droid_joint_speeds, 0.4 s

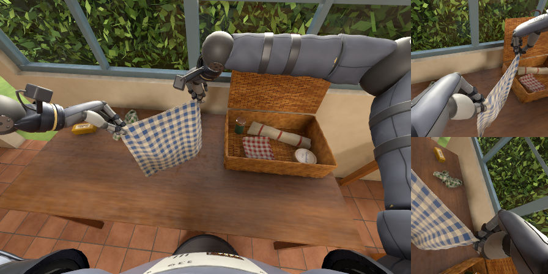R joints 103 21 -96 98 70 -63 40, 560 27 404, 11 -13 -98, 75 66 0, 0, tips 14 42 124, 21 50 126, 4 49 126, -12 47 122, -28 49 109. L joints -34 86 39 132 91 -46 49, 422 243 403, -4 -57 -82, -100 6 0, 0, tips 15 -42 125, 21 -52 126, 3 -48 126, -13 -47 122, -28 -49 109. Torso joints 843. Base. Head 0 52. Camera 125 1 747, 62 0 -79, 0 -100 0

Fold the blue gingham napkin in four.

[0.04, 0.23, -0.05, 0.17, -0.04, -0.03, 0.12, 1.00, 0.000, 0.000, 0.000, 0.000, 0.000, 0.000, 0.000, 0.000, 0.000, 0.000, 0.000, 0.000, 0.000, 0.000, 0.000, -0.10, 0.49, -0.11, -0.10, 0.13, 0.43, 0.01, 1.00, 0.000, 0.000, 0.000, 0.000, 0.000, 0.000, 0.000, 0.000, 0.000, 0.000, 0.000, 0.000, 0.000, 0.000, 0.000, 0.000, 0.000, 0.000, 0.161, 0.00, 0.00]
